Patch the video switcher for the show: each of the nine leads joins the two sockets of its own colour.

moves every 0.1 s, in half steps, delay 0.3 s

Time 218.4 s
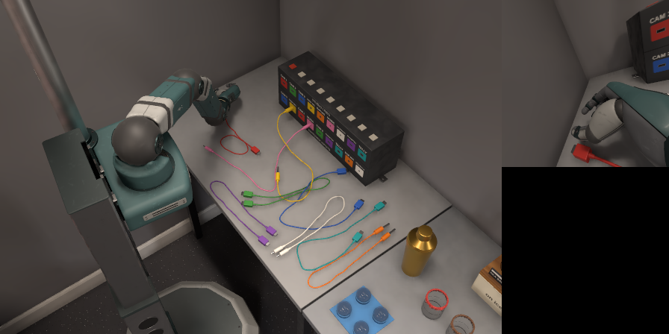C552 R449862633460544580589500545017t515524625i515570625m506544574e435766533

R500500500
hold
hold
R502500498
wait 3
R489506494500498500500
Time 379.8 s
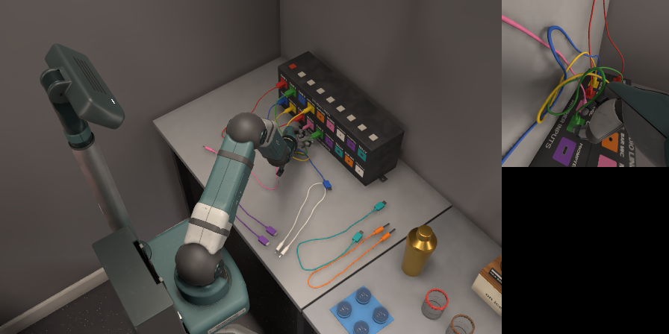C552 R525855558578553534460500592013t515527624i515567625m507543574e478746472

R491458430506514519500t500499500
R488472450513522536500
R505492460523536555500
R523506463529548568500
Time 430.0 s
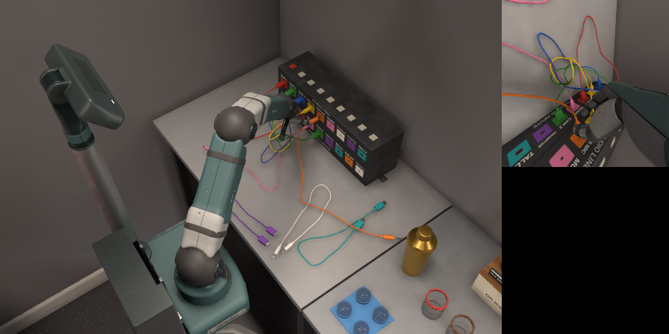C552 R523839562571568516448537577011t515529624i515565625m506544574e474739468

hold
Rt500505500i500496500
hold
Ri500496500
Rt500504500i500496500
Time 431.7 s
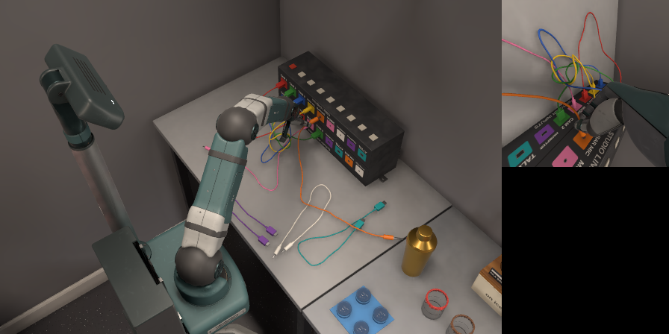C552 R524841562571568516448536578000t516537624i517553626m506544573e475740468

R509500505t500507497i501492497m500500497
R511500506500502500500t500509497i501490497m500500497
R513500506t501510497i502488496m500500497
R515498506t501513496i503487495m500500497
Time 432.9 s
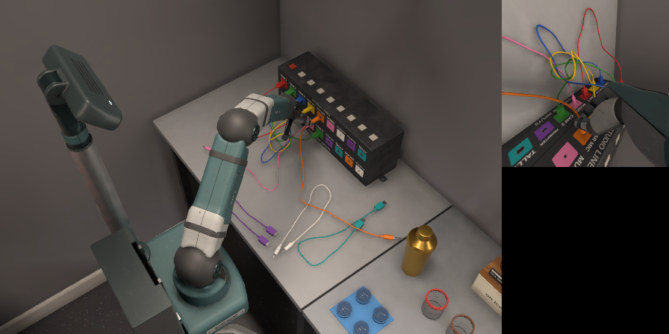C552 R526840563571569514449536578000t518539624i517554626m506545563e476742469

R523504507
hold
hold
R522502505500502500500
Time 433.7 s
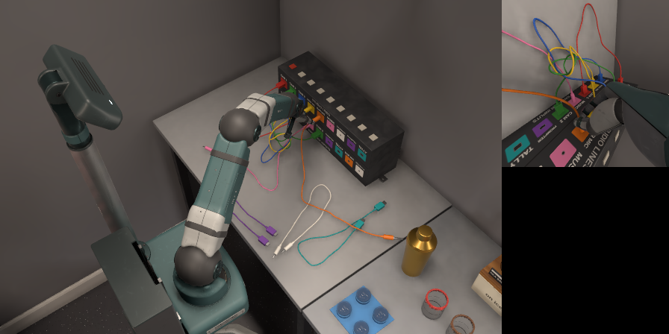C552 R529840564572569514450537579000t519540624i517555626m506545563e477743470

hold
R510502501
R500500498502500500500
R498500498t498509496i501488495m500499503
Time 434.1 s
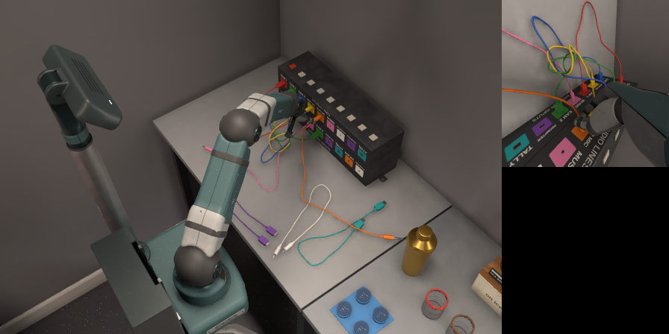C552 R529840565572568514450536579000t519540624i517556626m506545563e477743470

R502500498500500500500t498498499i500500498m500499506
R502500500t498490500i498508499m500498508
Rt498489500i498509499m500500508
R500500500t498490501i498509500
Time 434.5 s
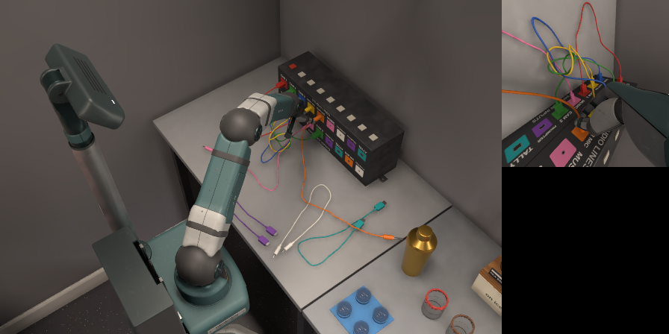C552 R529840564571569514450536579000t517539624i517556626m506544565e477742469

Rt499496500i499504500m500500502
Ri500501500m500500502
R499494496t500501500i500499500
R492472485
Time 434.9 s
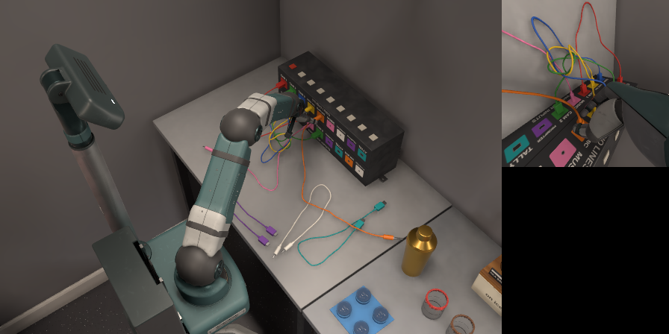C552 R529840565571569514450536579011t515528624i515565625m507544573e477743470

R480448471500498500500
R455434458500496500500
R435432453500494500500
R434446461500492500500
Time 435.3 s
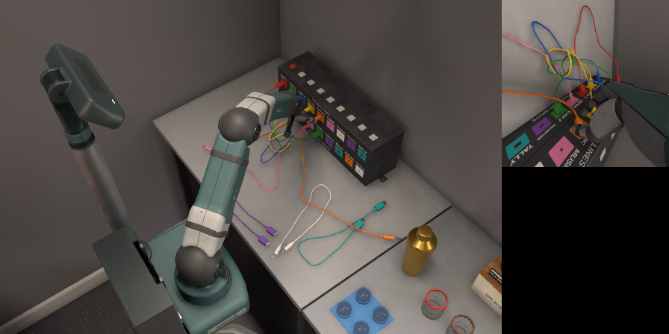C552 R526834562571568515450536579010t515529624i515565625m507544574e475737466

R447466475498492500500
R469486488
hold
hold
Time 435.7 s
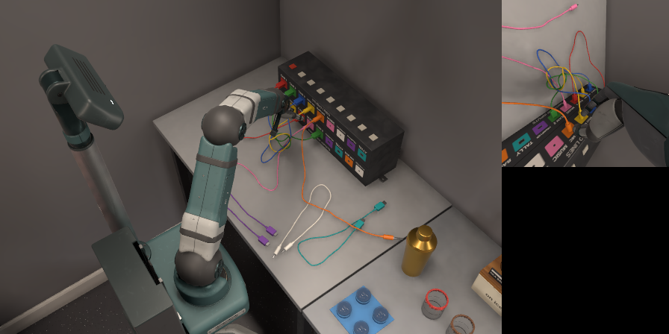C552 R513823554571568519445536576010t515529624i515564625m507544574e467726456

hold
Rt500499501i500502501
Rt500490502i499512502
Rt500476502i499526502
Rt500465499i500534498
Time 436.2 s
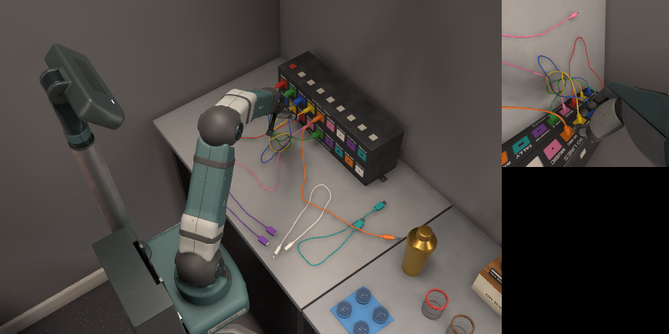C552 R512822553570568519445536575010t515529624i515564625m507544574e467725455

Rt500468497i501529496
hold
hold
hold
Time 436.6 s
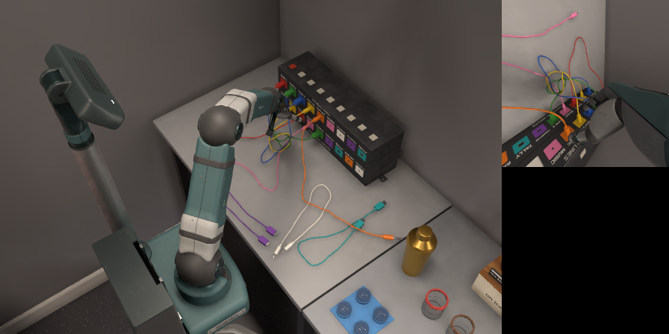C552 R512822553570568519445536575043t515508627i514589627m507544574e467725455

hold
R496502501502502502500i500498501
R477514507508516515500t500511501i500483499
R454530516514532530500i500483498
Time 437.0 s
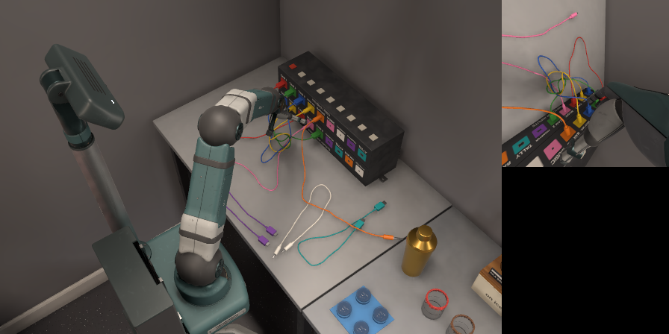C552 R512822553570568519445536575071t515488623i515605624m507544574e467725455

R430548525522546545500t500513500i500486495
R416560529527556556500t501510496i501487484
R407564530528560562500t500511489i501488485
R407564530526560566500t501512483i501490489
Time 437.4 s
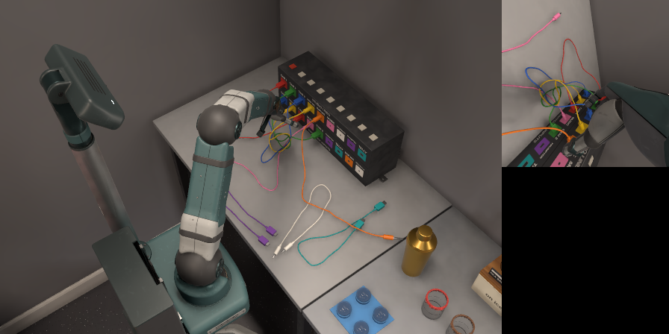C552 R503829556558580512457517589051t515500624i515588622m507544574e465727458

R408566528525560568500t500510486i501491497
R408568526525558568500t501511492i501490500
R408568526523556570500t501511497i501495500
R408568526521554571500t501511499i500495500
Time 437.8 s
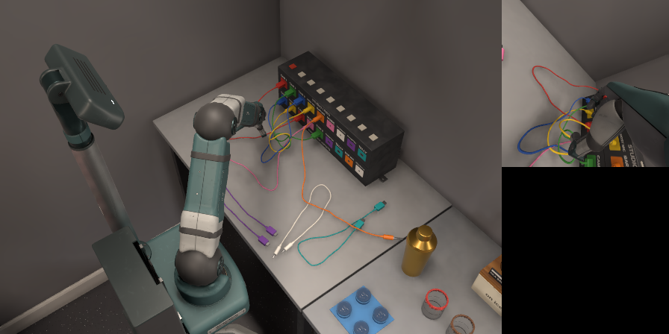C552 R482844563520597512500488599029t516514609i516573608m507544574e462733466

R408570526521554573500t500501499i501497499m500500499
R412568523519550573500t500506497i502490495m500500497
R427556519514540560500t500501500i500499500m499500500
R448542513508528545500m500500501
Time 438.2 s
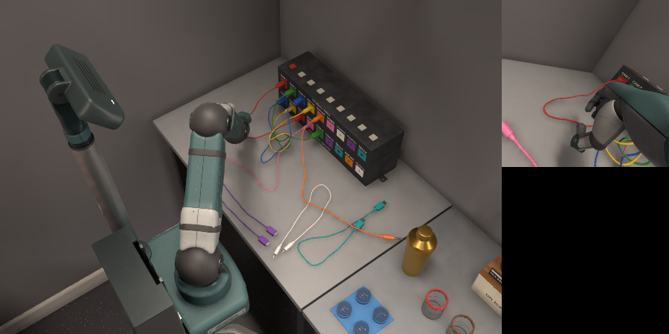C552 R461859569476593528547486587014t517526607i517566608m507544574e457744476

R473522507505516525500t500500501i499502502
Rt501501501i500502501
Rt501502500
hold
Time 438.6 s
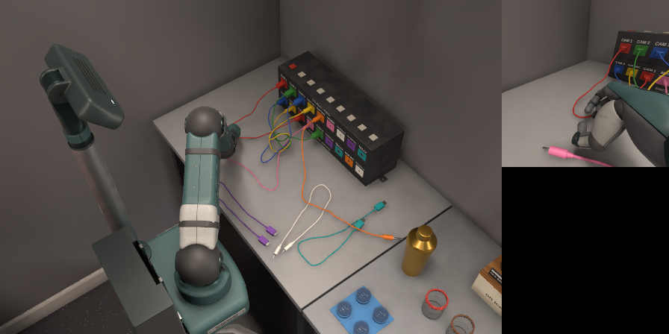C552 R449867573455578542568500573012t517527606i518564607m506544574e453753482

R498500498
R487504492498496498500
R474510486497492496500
R462514481495490495500
R459518476495488495500
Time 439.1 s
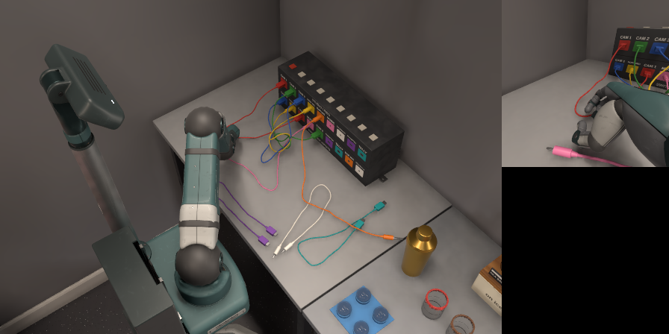C552 R448867572454578542568500573010t518529606i518565608m507544574e452753482

R462522479497488494500
R470528484497490496500
R481530491
R492526497
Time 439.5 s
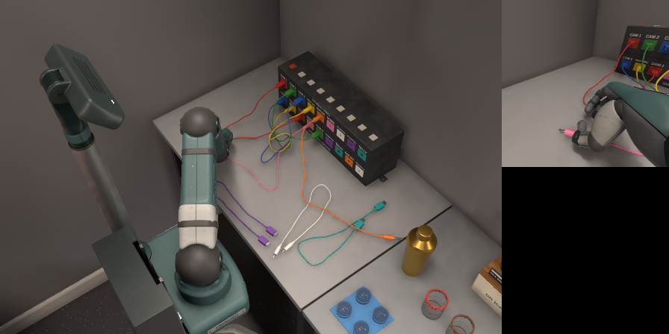C552 R441871568454581536562500579010t518529606i518565608m507544574e448753482

R498514498
R500506498
Rt499504500i500495500
hold
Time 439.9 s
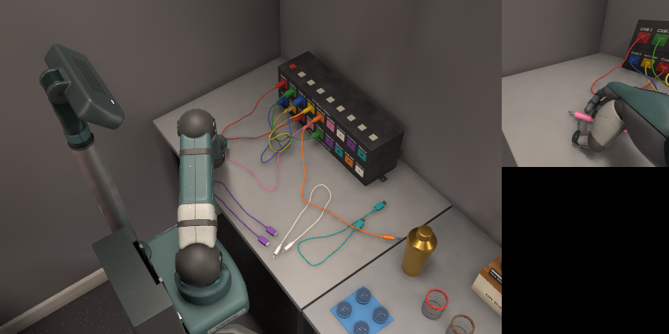C552 R437876566454582534559500581010t518529606i518565607m507544574e447756484

hold
Rt499503500i500496500
Ri500496500
Rt499498500i500496500
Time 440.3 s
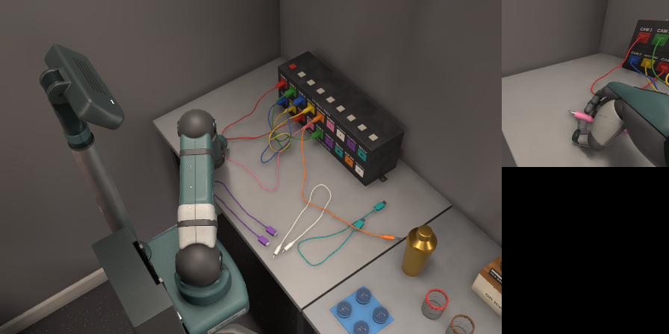C552 R437876566454582534559500581006t518532606i518561607m507544574e447756484

Rt499497500i500496500
Rt499500500i500499500
Rt500504499i500499499m500500498
Rm500500497
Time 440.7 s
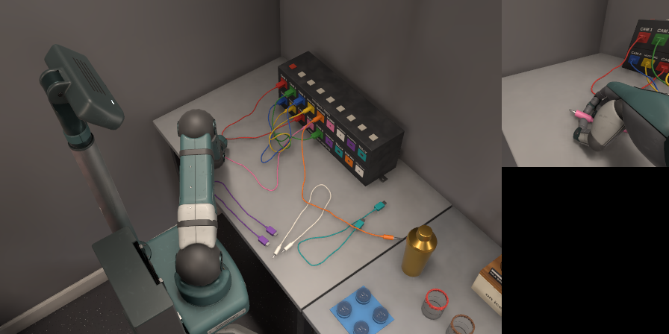C552 R437876566454582534559500581003t518533606i518558607m507544574e447756484

R500506498502502502500t500504499i500498499m500500497
R500506498505506507500m500500497
R500506498507508509500
R500506498507508509500m500500497
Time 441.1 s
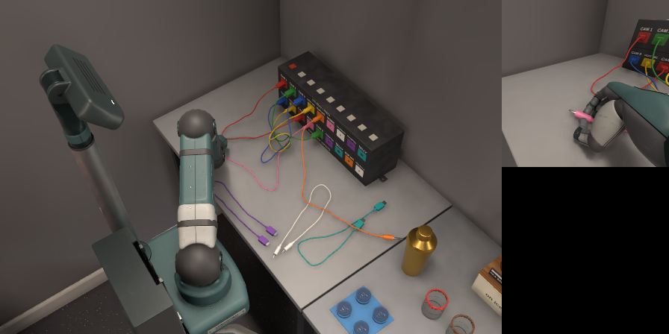C552 R437876566454582534559500581002t518534606i519557607m507544572e447756484

R500506498505506507500
R500506498501504504500i501497500m500500497
hold
Rm500500497
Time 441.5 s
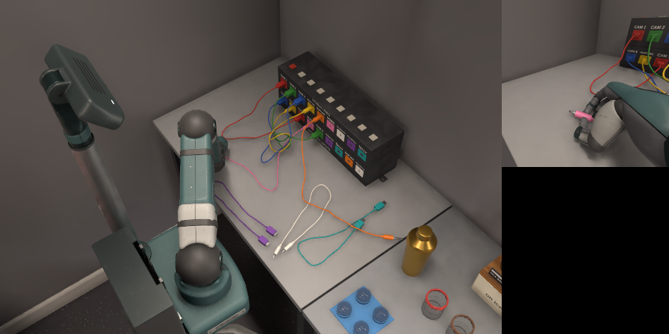C552 R437876566451577540563499578001t518535605i519557607m507544569e447758485

hold
R500506500500500500500t500504498i500496498m500501498
Rm500501498
R500494500t499505498i500495498
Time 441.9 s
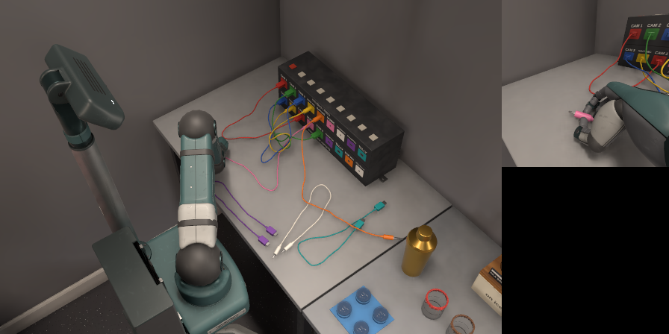C552 R437876566451577541564500577001t519534606i519557607m507544565e447758485

R500472498t500505499
R513442490497508508500
R538416471494522517500t500502500i500497499
R559406453490534527500m500500501
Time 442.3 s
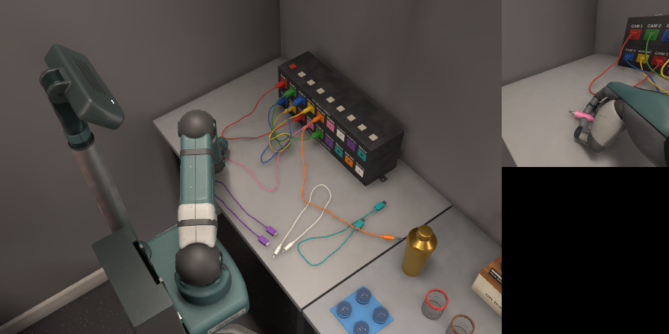C552 R437875566451577541564500577001t518535605i519557607m507545563e447757485

R570406445488540533500m500500502
R576410441485546534500t501504498i501496498m500500501
R579412438487548535500
R581414438489550535500t501505497i501495497m500500499
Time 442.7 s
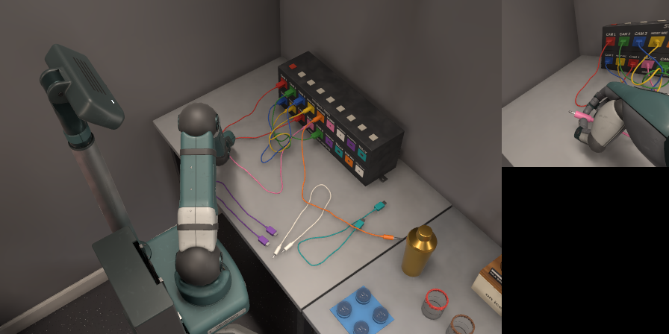C552 R448855558447570548578517561001t518534607i518557608m507545564e452738472

R584418440489552535500
R595434448490556533500m500500499
R609452456492558533500m500500499
R620466463492562531500
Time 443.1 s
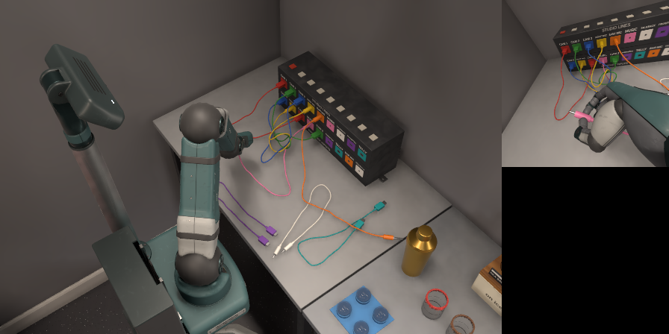C552 R465836545450561562586543527001t518534606i519556607m507545564e457722453

R625472466494564531500
R624486474496562530500
R618506491496560530500
R611530514496558530500
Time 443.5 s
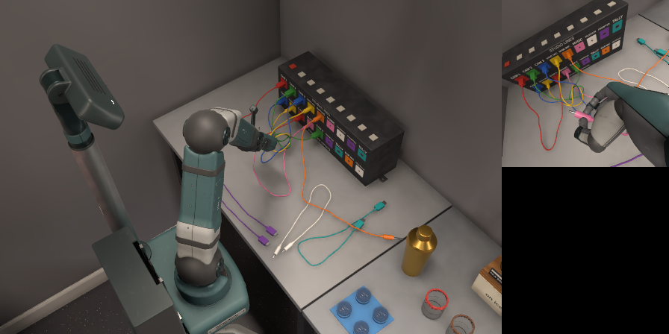C552 R489827538468554578576563487001t518534606i519556607m507545563e462717443

R604554538496554528500
R602564552497544522500
R603560558498536516500
R590544552499524510500
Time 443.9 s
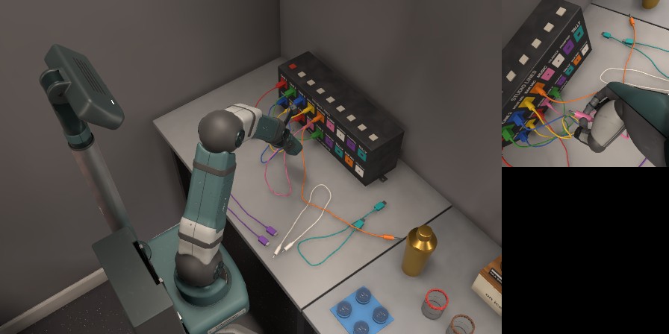C552 R510831539488552585553575461001t518534606i519556607m507545563e468720447

R566526539499512504500
R541512524
R519504509502502498500
Rt501504498i501496498
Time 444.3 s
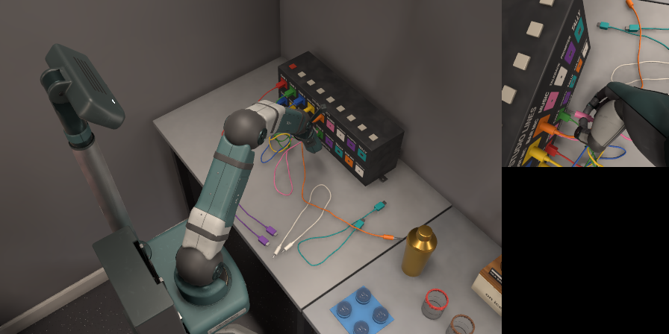C552 R531843552502553585534579449001t518534606i519556607m507545563e481738463

Rt500502499i500498499
Rm500500502
R504498502494500503500
R511496509483498510500m500499503
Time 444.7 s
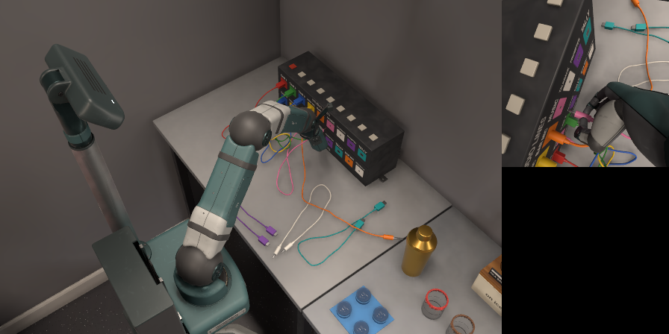C552 R534843553503552585534580450001t518534606i519557607m507545563e483739464

R517496512478496511500
R515500510483498508500
R511498507491500505500
R509498505
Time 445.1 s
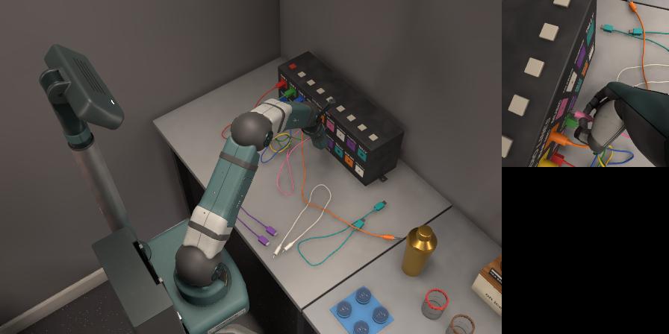C552 R535843555499561579530576442001t518534606i518557607m507544566e484743466

R508500503
R506500503
hold
hold
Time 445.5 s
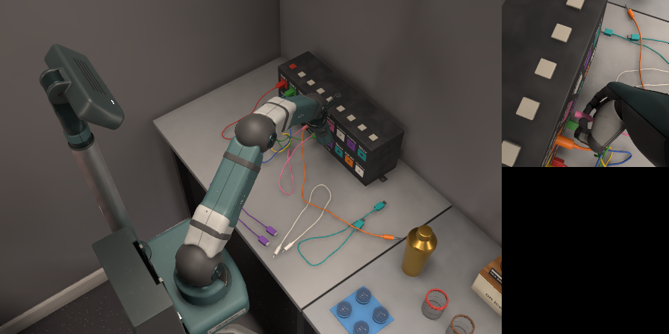C552 R537843556498564577529574439001t518534606i518557607m507544566e486746467

R500500500
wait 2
R502500500t501503499i501496499
R504500502i501496498m500501499
R505500505t501504499m500501498
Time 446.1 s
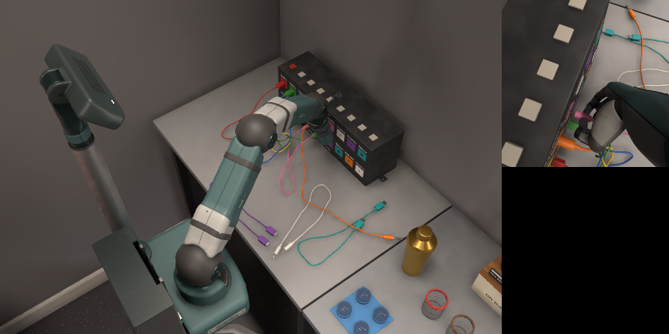C552 R538843556498564577529574439001t518534606i518557607m507544566e486746467

R509500507
Rt501505498i500495498m500500498
Rt502506498i501494498
Rt502507497i501494497
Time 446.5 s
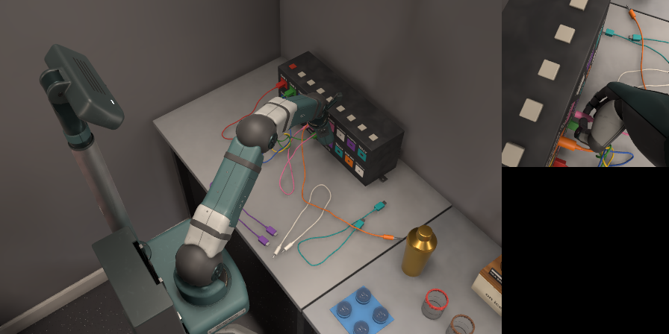C552 R538843557498564577529574439001t518534606i519557607m507545565e486747468

Rt502508496i501493496
R502500502t502510495i502491495
R505498505t502513493i502488493
R507498507t502514493
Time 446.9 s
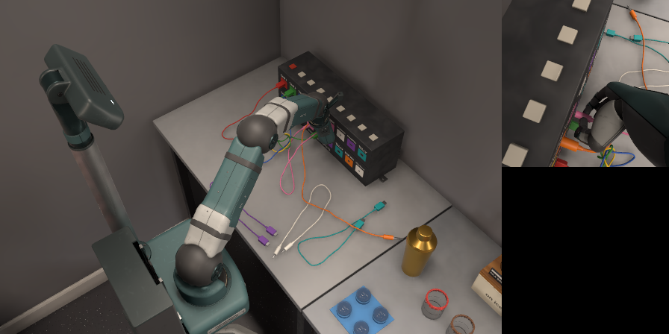C552 R539843557498564577529574439001t518535606i519556607m507544563e486747468

R511498509500502500500i501487492
R511496511i499486491m500501499
R511494511t504513493i499485490
R513494512
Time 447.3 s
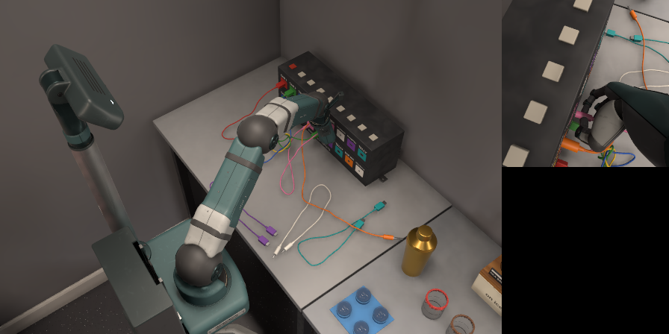C552 R540843557498564577528574439000t516536605i523557608m507544563e487748468

Rt506512494i503486492
hold
hold
R502496502
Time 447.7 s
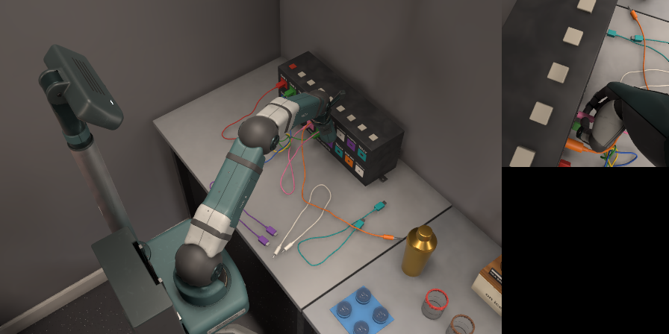C552 R541843558499564577528574439000t516537605i519557608m507545562e487749469

R498498500500500500500t504509495i502489494
R498498500t501503498i501496498
Rt499499499i500501500
Rt499497501i500503500
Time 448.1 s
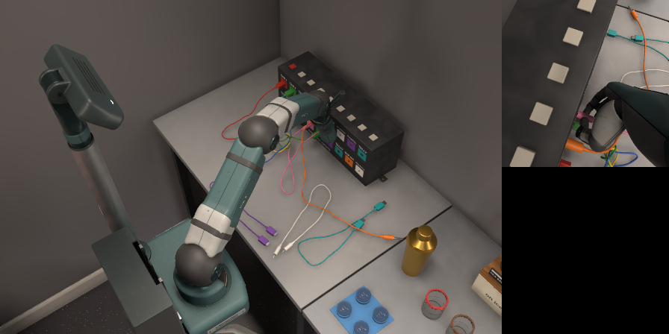C552 R540843558499564577528574439000t517536606i518556608m507545562e487749468

Rt499495501i499505500
Rt500492501i499508499m500499505
Rt501495500i499508499m500498507
Ri499504500m500499508
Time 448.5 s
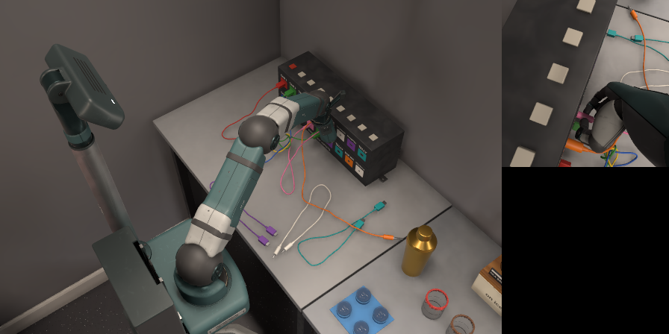C552 R541843558499564577528574439005t516533606i518560608m507545562e487749468

R499498496t501500500m499499507
R492486481
R480474465i500499500m500500503
R462466453
